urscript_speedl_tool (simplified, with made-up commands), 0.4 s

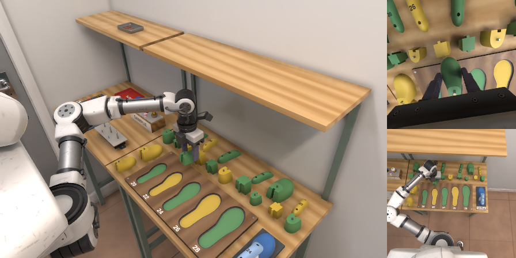R -52 678 769, 0 100 1, 68 0 -73, 47. Base. Camera 765, -3 59 81, 100 6 0

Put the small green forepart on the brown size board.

speedl(in_tool([-0.168, -0.159, 0.069, 0.00, -0.02, -0.08]), a=5)
rq_move(161)
set_base([0.000, 0.000, 0.000])
